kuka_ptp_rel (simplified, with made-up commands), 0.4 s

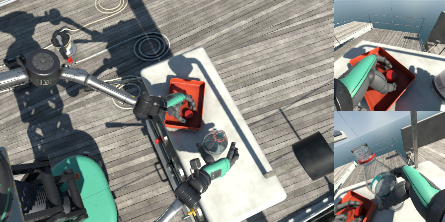R joints 53 30 -47 65 -126 28 -115, 718 -142 104, 35 75 -56, 91 -42 1, 96, tips 15 -12 123, 21 106 124, 4 107 125, -13 107 122, -28 104 102. L joints 76 14 -97 57 34 -43 121, 699 26 23, 34 -47 -81, -81 -58 0, 48, tips 15 -16 124, 23 -77 125, 7 -80 125, -10 -41 62, -22 -39 56. Torso joints 338. Camera 471 -287 1065, 14 32 -94, 91 -41 0

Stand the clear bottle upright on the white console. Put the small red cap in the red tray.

R: PTP_REL {A1 -1.29, A2 7.45, A3 1.80, A4 8.19, A5 3.16, A6 3.19, A7 0.59}
L: PTP_REL {A1 3.78, A2 3.65, A3 -0.70, A4 7.59, A5 1.96, A6 -3.87, A7 0.76}
L: GRIP(48.1)
L: SET_middle({middle_x 0.0, middle_y 4.9, middle_z -0.1})
L: SET_ring({ring_x 0.2, ring_y -0.2, ring_z 2.3})
L: SET_little({little_x 1.1, little_y 0.3, little_z 3.6})
